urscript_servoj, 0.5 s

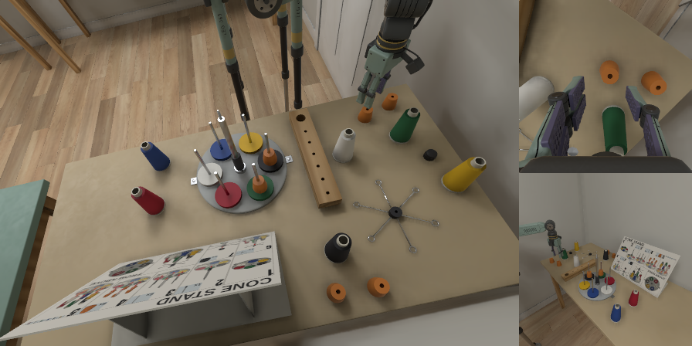R joints -94 96 80 119 79 96 -56, 569 233 111, 0 -1 -100, -50 87 -1, 54. Torso joints 601. Base. Camera 1045 -108 646, -50 -2 -87, 18 97 -13
servoj([-1.6490, 1.6706, 1.3889, 2.0801, 1.3867, 1.6768, -0.9708])
rq_move(140)
set_torso([0.601])
set_base([0.000, 0.000, 0.0000])

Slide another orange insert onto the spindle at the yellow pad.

servoj([-1.6686, 1.6590, 1.4102, 2.0843, 1.4120, 1.6689, -0.9511])
